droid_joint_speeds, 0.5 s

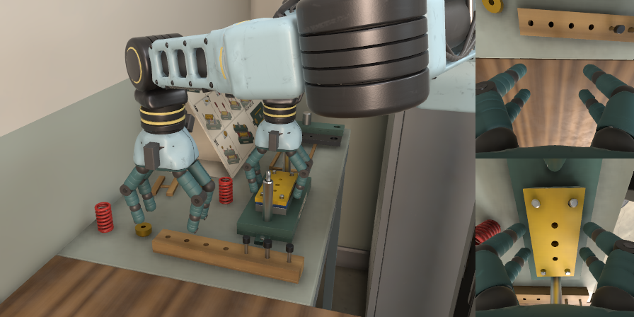R joints 79 3 -102 98 -103 79 97, 329 79 874, 0 0 -100, -100 0 0, 68, tips 19 -42 131, 19 42 131, -19 42 131, -19 -42 131. L joints 91 73 -102 110 -93 80 -142, 433 330 935, 0 0 -100, -100 -1 0, 67, tips 19 42 131, 19 -42 132, -19 -42 131, -19 42 131. Torso joints 728. Base. Camera 166 850 1273, 28 -87 -40, -95 -30 -1

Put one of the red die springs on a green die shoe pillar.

[0.15, 0.03, 0.19, -0.09, 0.19, 0.15, -0.18, 0.39, 0.000, 0.000, 0.000, 0.000, 0.000, 0.000, 0.000, 0.000, 0.000, 0.000, 0.000, 0.000, 0.00, 0.00, 0.00, 0.00, 0.00, 0.00, 0.00, 0.39, 0.000, 0.000, 0.000, 0.000, 0.000, 0.000, 0.000, 0.000, 0.000, 0.000, 0.000, 0.000, 0.000, 0.000, 0.000, 0.000]
